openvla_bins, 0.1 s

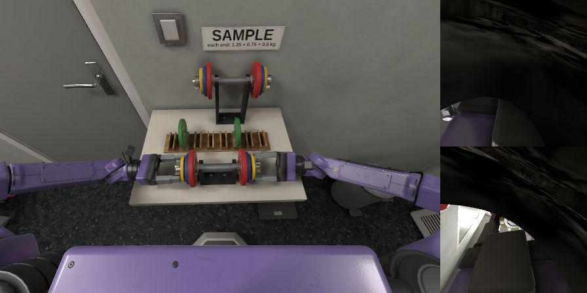R 125 68 577, -100 2 -2, 2 100 6, 68. L -141 75 572, 100 -2 1, -3 -79 62, 68. Base. Head 0 57. Camera 1439, 0 -54 -84

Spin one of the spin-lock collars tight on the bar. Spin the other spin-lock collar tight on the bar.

128 128 128 163 127 129 183 128 128 128 97 129 127 183 128 128 128 128 128
